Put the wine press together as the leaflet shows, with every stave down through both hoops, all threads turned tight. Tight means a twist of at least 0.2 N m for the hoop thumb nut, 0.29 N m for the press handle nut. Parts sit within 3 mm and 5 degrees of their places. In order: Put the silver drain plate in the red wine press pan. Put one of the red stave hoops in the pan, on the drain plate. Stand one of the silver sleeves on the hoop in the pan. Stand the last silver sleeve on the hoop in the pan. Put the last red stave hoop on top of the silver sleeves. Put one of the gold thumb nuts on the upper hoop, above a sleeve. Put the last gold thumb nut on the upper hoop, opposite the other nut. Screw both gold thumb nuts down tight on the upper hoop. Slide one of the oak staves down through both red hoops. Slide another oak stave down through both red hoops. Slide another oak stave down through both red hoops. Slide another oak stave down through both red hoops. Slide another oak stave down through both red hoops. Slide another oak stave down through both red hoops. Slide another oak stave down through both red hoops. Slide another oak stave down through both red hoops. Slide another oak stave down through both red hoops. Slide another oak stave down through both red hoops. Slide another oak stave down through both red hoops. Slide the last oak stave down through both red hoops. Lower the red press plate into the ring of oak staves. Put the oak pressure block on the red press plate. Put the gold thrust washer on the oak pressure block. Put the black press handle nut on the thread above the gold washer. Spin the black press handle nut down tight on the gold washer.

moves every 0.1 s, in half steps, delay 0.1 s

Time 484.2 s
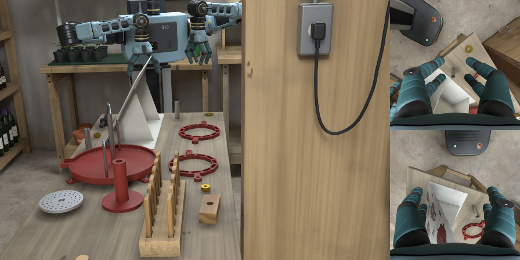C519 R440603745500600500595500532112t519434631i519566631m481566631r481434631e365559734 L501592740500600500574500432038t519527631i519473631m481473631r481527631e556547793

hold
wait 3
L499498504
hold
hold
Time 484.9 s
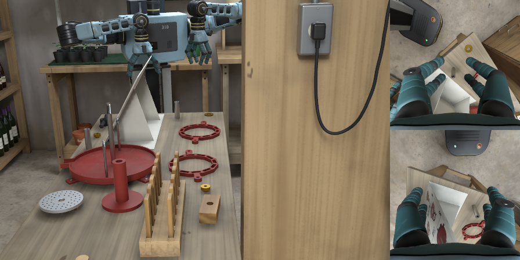C519 R440603745500600500595500532112t519434631i519566631m481566631r481434631e365559734 L501592740500600500574500433038t519527631i519473631m481473631r481527631e556547793

hold
R499498502 L501498504
R499490502e500492500 L501490504e498490499
R499478502e500478500 L499476502e498476499
R499462502e500464500 L499460502e499462497
R499448502e500452500 L499448502e499452497
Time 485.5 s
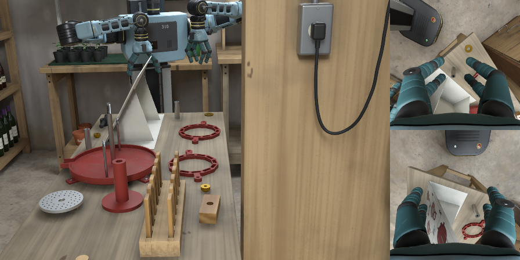C519 R440600745500600500595500532112t519434631i519566631m481566631r481434631e365556734 L501589740500600500574500433038t519527631i519473631m481473631r481527631e556543793

R499438502e503446499 L499438502e499446497
R499438502e503444499 L499438502e498444499
R499440502e503446499 L499440502e498446499
R499448502e500450500 L499450502e498450499
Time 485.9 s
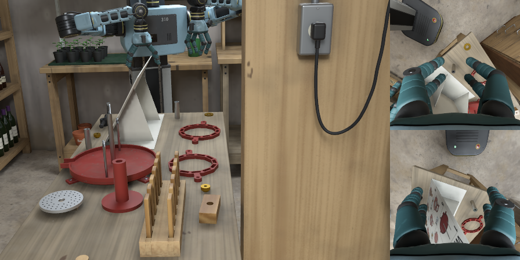C519 R440590745500600500595500532112t519434631i519566631m481566631r481434631e365546734 L501578740500600500574500433038t519527631i519473631m481473631r481527631e556534793

R499452502e500454500 L499452502e499454497
R501452504e500452500 L499452502e499452497
R501450504e501450498 L499450502e499452497
R499452504e500450500 L499450504e501450498
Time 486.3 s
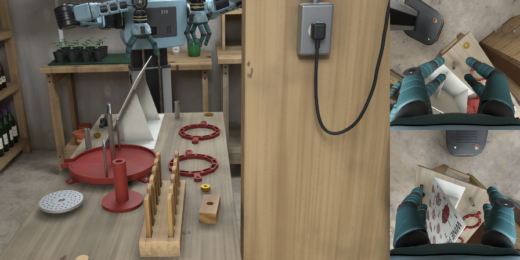C519 R440581745500600500595500532112t519434631i519566631m481566631r481434631e365537734 L501570740500600500574500433038t519527631i519473631m481473631r481527631e555525793

R499450502e500450500 L501450504e501450498
R499454502e500450500 L501454503e501450498
R499464502e500458500 L499464502e501458498
R499480502 L499480502e499474497
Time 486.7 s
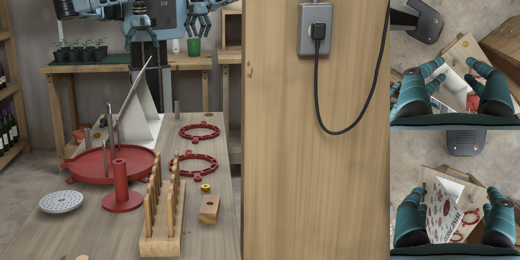C519 R440572745500600500595500532112t519434631i519566631m481566631r481434631e365528734 L501561740500600500574500433038t519527631i519473631m481473631r481527631e556516793

hold
hold
hold
B500499501
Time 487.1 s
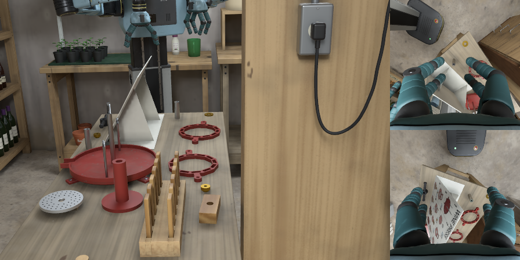C519 R439571745500600500595500532112t519434631i519566631m481566631r481434631e365527734 L501560740500600500574500433038t519527631i519473631m481473631r481527631e556515793

B499496503
B498492506
B496487510
B495482514
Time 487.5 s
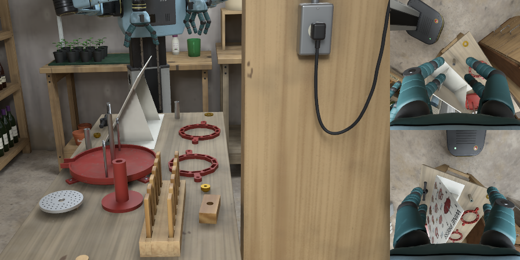C519 R438571745500600500594500534112t519434631i519566631m481566631r481434631e363527733 L500560741500600500575500434038t519527631i519473631m481473631r481527631e553515795

B494477518
B493473521
B492468525
B491464528
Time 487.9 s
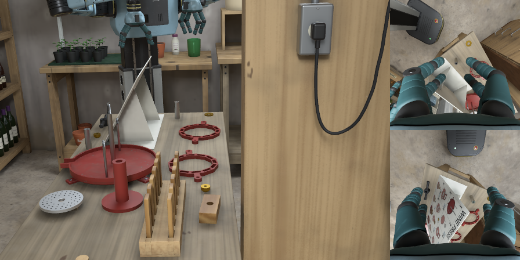C519 R432571744500600500592500540112t519434631i519566631m481566631r481434631e358527727 L493560744500600500579500439038t519527631i519473631m481473631r481527631e544515801

B490460531
B489456534
B488452537
B487449540
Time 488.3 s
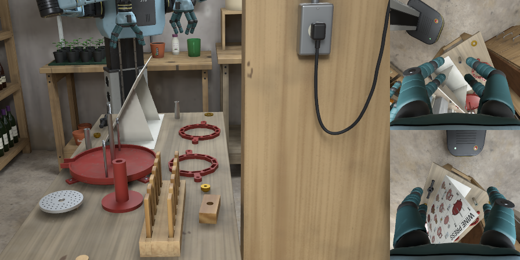C519 R422571741500600500587500549112t519434631i519566631m481566631r481434631e350527717 L483560748500600500585500447038t519527631i519473631m481473631r481527631e527515809

B487446542
B486442545
B485439547
B485437549
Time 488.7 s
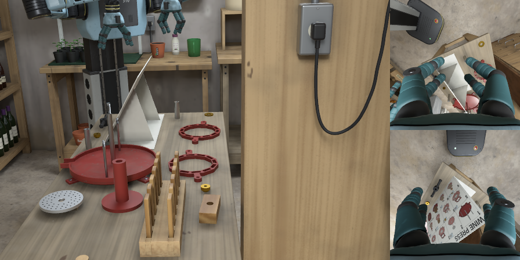C519 R409571736500600500580500560112t519434631i519566631m481566631r481434631e341527703 L469560751500600500591500458038t519527631i519473631m481473631r481527631e505515817

B485435551
B485433552
B484431553
B484430554
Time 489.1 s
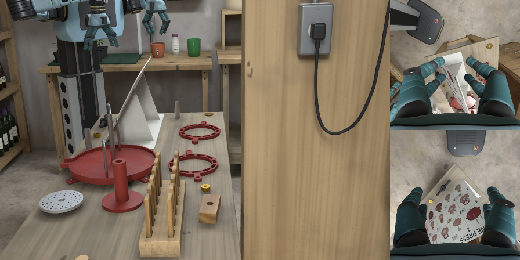C519 R395571728500600500570500571112t519434631i519566631m481566631r481434631e333527685 L452560752500600500596500473038t519527631i519473631m481473631r481527631e477515823

B483429556
B483428556
B483427556
B484427556
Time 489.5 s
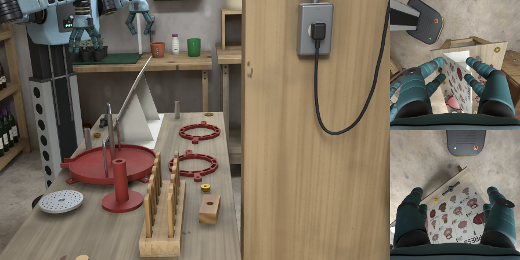C519 R381571718500600500557500582112t519434631i519566631m481566631r481434631e328527664 L434559750500600500599500489038t519527631i519473631m481473631r481527631e447515825

B484428556
R500500500 B484429556
B484429555
B484430554
